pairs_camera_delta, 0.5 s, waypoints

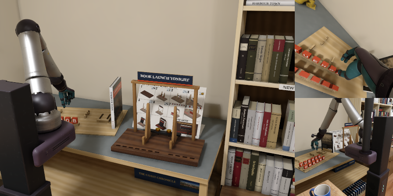R -501 38 1740, 0 93 37, 14 -36 92, 32, tips 15 23 124, 24 70 125, 7 70 125, -10 41 66, -21 39 59. Base. Camera 802, -1 -93 -36

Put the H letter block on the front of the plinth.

position x=-46 y=+62 z=+36 rotation rx=-0.5 ry=+0.1 rz=-0.2 grip=-1 thumb thumb_x=+0 thumb_y=+0 thumb_z=+0 index index_x=+0 index_y=+0 index_z=+0 middle middle_x=+0 middle_y=+0 middle_z=+0 little little_x=+1 little_y=+0 little_z=+0 | base forward=+0 left=+0 turn_left=+0.0
